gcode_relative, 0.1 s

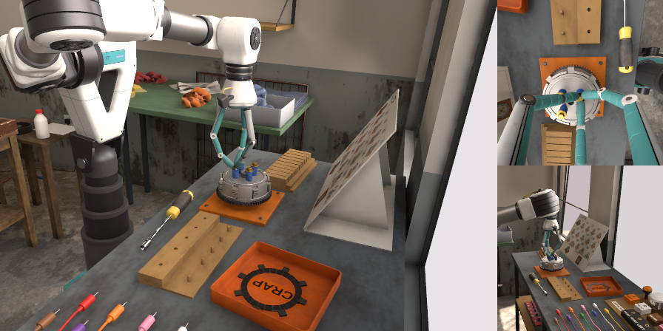R 473 -30 115, 0 0 -100, -89 45 0, 7, tips 0 -9 198, 10 4 198, -8 6 199. Base. Camera 848 -803 482, -37 84 -40, 91 42 4

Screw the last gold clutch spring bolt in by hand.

G91 G1 X0.0 Y0.0 Z0.0 A0.0 B0.0 C-13.0 S0.0
